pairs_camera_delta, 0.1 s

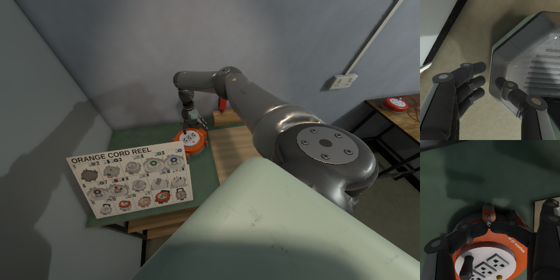R -107 -80 927, 3 62 79, 100 -7 1, 2, tips 0 -12 130, 23 84 143, 0 8 131, -23 88 141. L -248 864 723, 0 61 79, 69 -57 44, 13, tips 0 17 145, 23 -15 147, 0 -15 147, -23 -15 147. Base. Head -46 52. Camera 1538, 0 -62 -79

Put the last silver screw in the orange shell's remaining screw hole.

R: position x=+0 y=+1 z=+1 grip=-2 thumb thumb_x=+0 thumb_y=+5 thumb_z=-3 index index_x=+0 index_y=+4 index_z=-3 middle middle_x=+0 middle_y=-7 middle_z=-4 ring ring_x=+0 ring_y=+0 ring_z=+0 | L: position x=+0 y=+0 z=+0 grip=+1 thumb thumb_x=+0 thumb_y=+0 thumb_z=+0 index index_x=+0 index_y=-1 index_z=+0 middle middle_x=+0 middle_y=-1 middle_z=+0 ring ring_x=+0 ring_y=-1 ring_z=+0 | base forward=+0 left=+0 turn_left=+0.0
